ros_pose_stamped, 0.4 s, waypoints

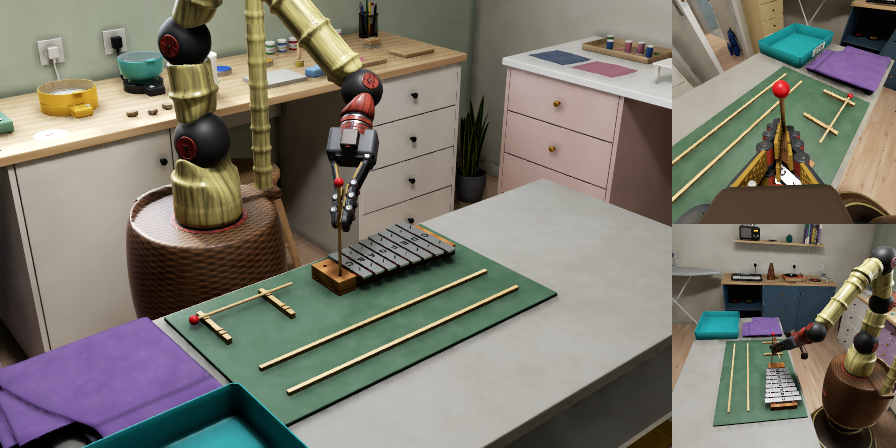R 533 15 151, 50 -57 -65, -75 -66 0, 5. Base. Camera 1610 -793 789, -72 54 -44, 60 80 -1
pose: {position: {x: 0.5329, y: 0.0154, z: 0.1505}, orientation: {x: 0.826, y: -0.377, z: 0.382, w: 0.173}}
gripper: {position: 0.0046}
base: {forward: 0.0000, left: 0.0000, turn_left: 0.000}

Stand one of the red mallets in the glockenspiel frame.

pose: {position: {x: 0.5324, y: 0.0154, z: 0.1434}, orientation: {x: 0.826, y: -0.376, z: 0.382, w: 0.174}}
gripper: {position: 0.0000}
base: {forward: 0.0000, left: 0.0001, turn_left: 0.000}
